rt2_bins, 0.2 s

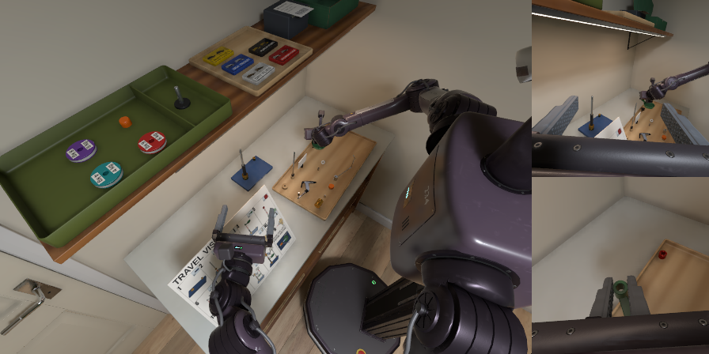R 472 -531 122, 34 -71 -62, -90 -43 0, 18. L 480 110 421, 28 -96 -8, -96 -28 3, 110. Base. Camera 297 355 988, 26 -52 -81, -92 -39 -5

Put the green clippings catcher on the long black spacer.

0 142 143 135 128 128 157 254 128 128 128 128 128 128 0 128 128 128
